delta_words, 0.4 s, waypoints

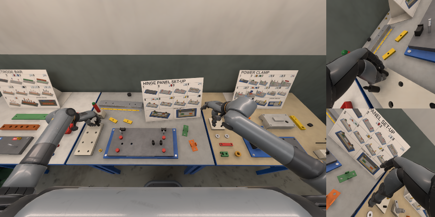R 264 524 356, 1 100 0, -26 1 97, 96, tips 17 -13 122, 29 106 123, 6 107 125, -18 107 121. L -464 656 384, 0 100 0, -50 0 -86, 12, tips 17 -32 124, 25 -63 125, 6 -59 124, -13 -40 67. Base. Head 0 52. Camera 714, 0 79 61, 100 0 0

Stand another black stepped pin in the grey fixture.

R right 0 tipaway 0t500500500i500500500m500500500r500500500 L up 6 close 12t501494498i500503499m500501499r500500497 B500500500
